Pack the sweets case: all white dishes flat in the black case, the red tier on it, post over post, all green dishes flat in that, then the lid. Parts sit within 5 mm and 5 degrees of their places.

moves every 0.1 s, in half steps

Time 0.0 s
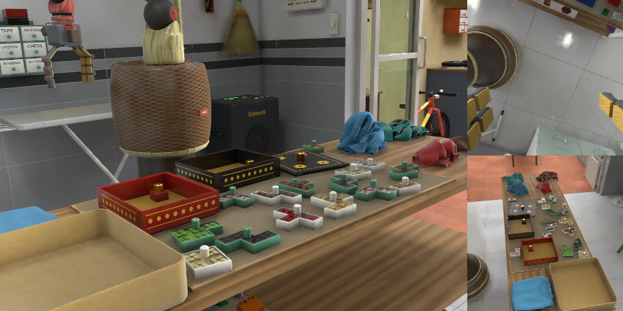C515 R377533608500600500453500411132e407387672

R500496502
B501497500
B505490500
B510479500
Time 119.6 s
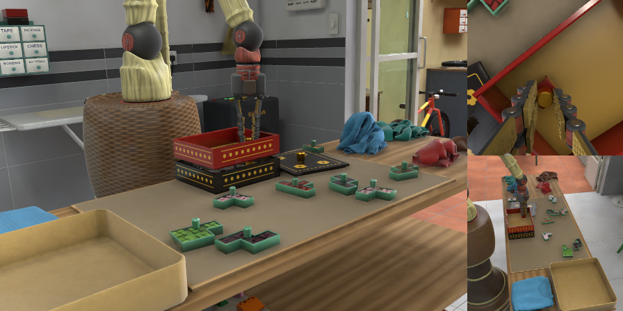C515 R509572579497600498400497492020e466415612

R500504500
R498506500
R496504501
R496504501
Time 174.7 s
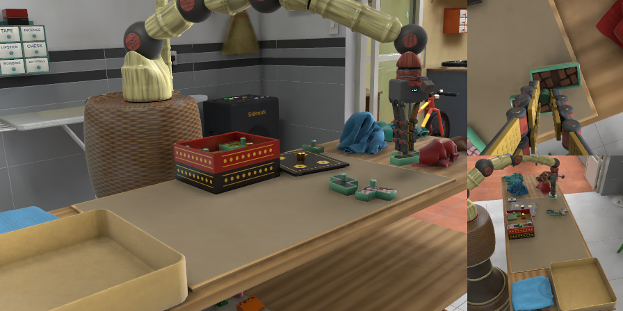C515 R616578566501600500595499530013e524473602

hold
R496496499
hold
R488486500500502500500
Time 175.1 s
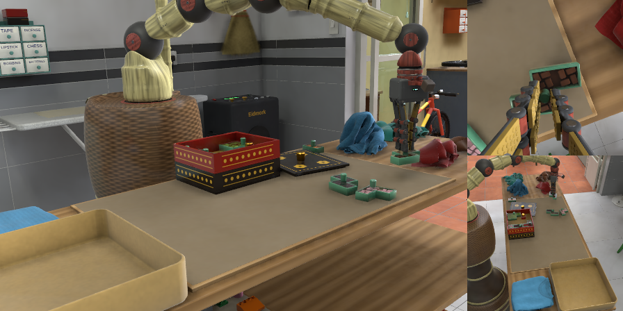C515 R617578566500600500595500530013e524473602

R478474500500506500500
R455452500500514500500
R429432501500522500500
R405418504500528500500
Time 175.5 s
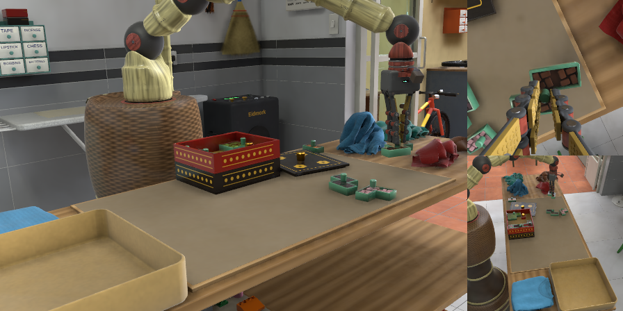C515 R609570566501600500598499521013e518459603

R387422505500534502500
R377434505501538504500
R368456503503542504500
R362474504503544504500
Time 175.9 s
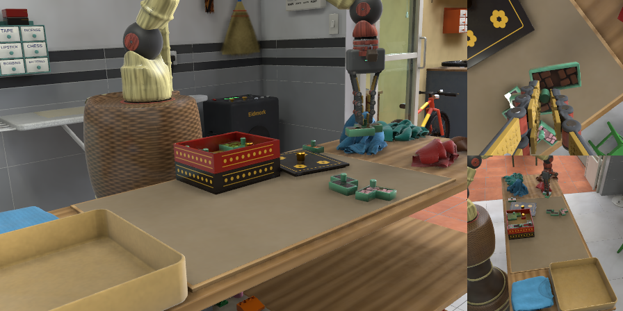C515 R585557567501600500600499495013e501436606

R356488503501544504500
R356492505500544502500
R356496505500544502500
R356498505501546504500
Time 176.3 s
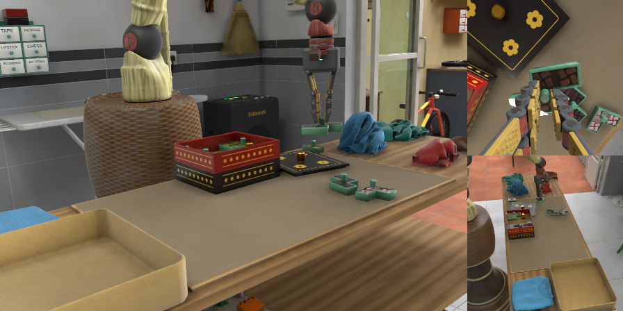C515 R556557568502600500593498464013e483422609

R356496505501544504500
R356496503500544502500
R356496503500544502500
R356498505501546504500
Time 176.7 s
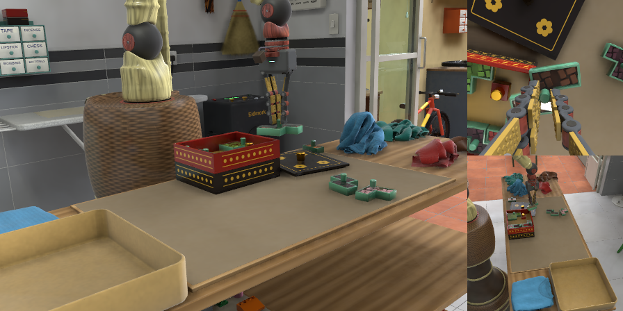C515 R527557569502600500578499437013e466413613

R367496505501542504500
R381498504500538502500
R409506503500528502500
R435518502501520504500
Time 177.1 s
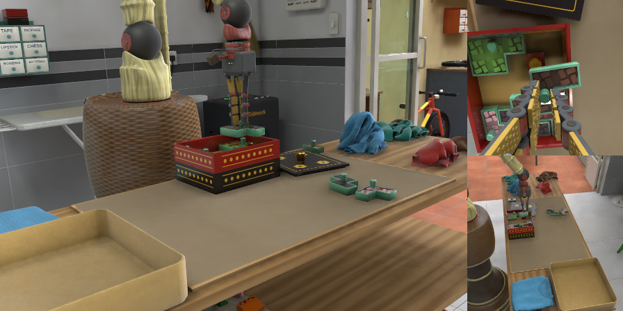C515 R503557571502600500559499419013e453408616

R465536500501510504500
R487548498
R496544501
R498528500
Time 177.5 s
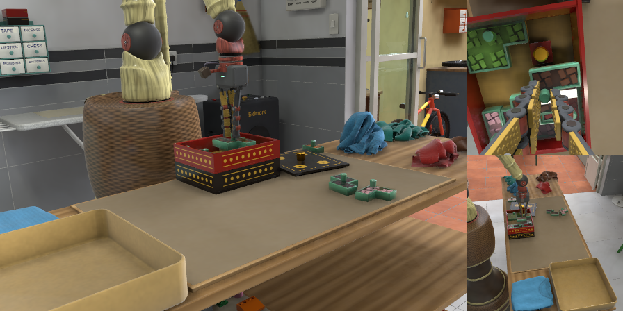C515 R498566570500600501555501417013e456412612

hold
R496500503
hold
hold
